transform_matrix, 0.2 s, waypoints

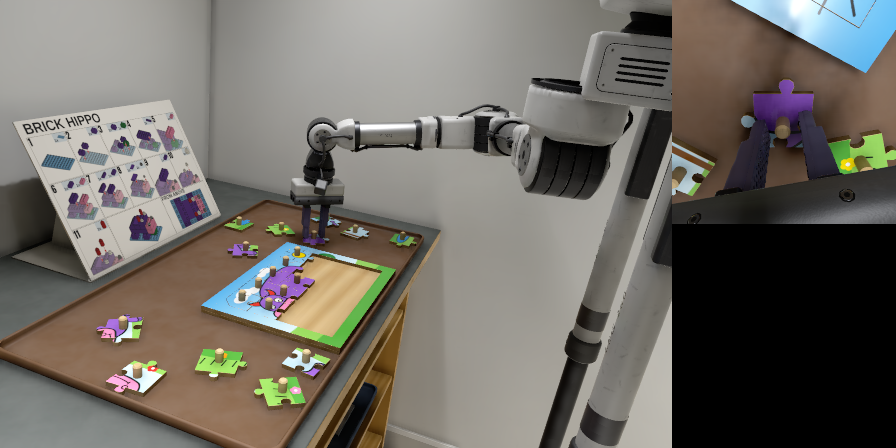R 705 -220 29, 0 0 -100, 77 64 -1, 27. Base. Camera 273 839 482, 32 -88 -35, -92 -37 10
matrix: -0.643 0.766 -0.004 0.705 0.766 0.643 -0.004 -0.220 -0.001 -0.006 -1.000 0.029; gripper: 0.027
base: 0.000 0.000 0.000

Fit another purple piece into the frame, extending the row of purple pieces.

gripper: 0.000
